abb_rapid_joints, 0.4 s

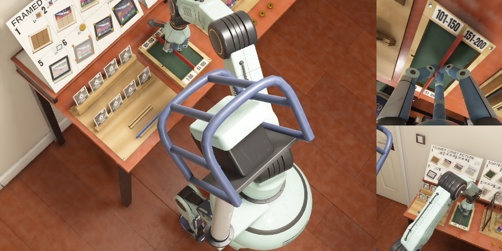R joints 13 35 95 9 44 61, 492 -99 46, -2 8 -100, 17 -98 -8, 0, tips 0 -10 146, 5 4 146, -6 4 146. Torso joints 248. Base. Camera -124 543 1675, 20 -29 -94, -63 -77 10
MoveAbsJ [12.7,34.5,95.1,8.7,44.0,61.3], vmax, fine, tool0;
g_MoveTo 0.0;
Set_thumb [0.0,-9.8,146.4];
Set_index [5.3,3.9,145.9];
Set_middle [-5.8,3.9,145.8];
Set_torso [247.5];
Set_base [0.0,0.0,0.0];

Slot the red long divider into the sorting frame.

MoveAbsJ [12.4,34.8,95.0,7.5,43.4,62.4], vmax, fine, tool0;
g_MoveTo 5.9;
Set_thumb [0.0,5.3,138.0];
Set_index [-11.9,-6.7,132.7];
Set_middle [11.4,-6.6,132.7];
Set_base [0.0,0.2,0.0];
